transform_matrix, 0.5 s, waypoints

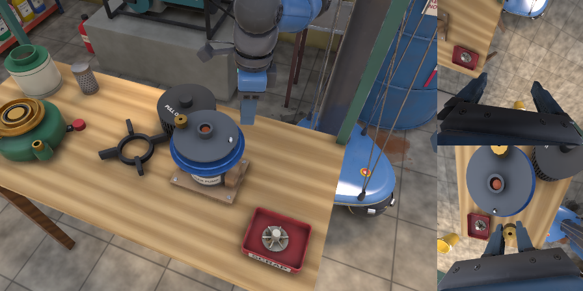R 510 -384 214, 9 -4 -99, -99 -13 -9, 27. L 637 -38 327, 0 0 -100, 0 100 0, 94. Base. Camera 973 -350 716, -59 -13 -80, -15 99 -4
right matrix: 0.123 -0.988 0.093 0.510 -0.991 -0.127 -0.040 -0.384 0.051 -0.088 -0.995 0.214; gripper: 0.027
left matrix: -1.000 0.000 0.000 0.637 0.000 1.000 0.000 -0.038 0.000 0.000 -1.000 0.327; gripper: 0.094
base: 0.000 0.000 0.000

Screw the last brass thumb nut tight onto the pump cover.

right matrix: 0.822 -0.569 0.008 0.549 -0.569 -0.822 -0.009 -0.414 0.012 0.003 -1.000 0.202; gripper: 0.000
left matrix: -1.000 0.000 0.000 0.638 0.000 1.000 0.000 -0.038 0.000 0.000 -1.000 0.327
